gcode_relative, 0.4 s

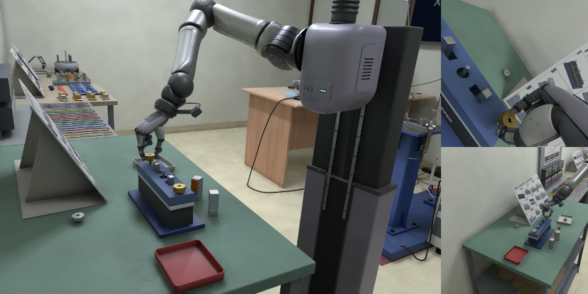R 463 -249 117, 0 0 -100, 100 -3 0, 11, tips 14 24 104, 12 57 106, 6 38 53, -9 36 47. Base. Camera 886 547 436, -61 -73 -31, -78 63 5

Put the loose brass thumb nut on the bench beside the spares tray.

G91 G1 X-6.3 Y-34.9 Z-8.4 A0.0 B0.0 C-9.0 S0.0
M100 (thumb) -0.3 -3.1 1.0
M100 (index) -0.2 3.7 1.3
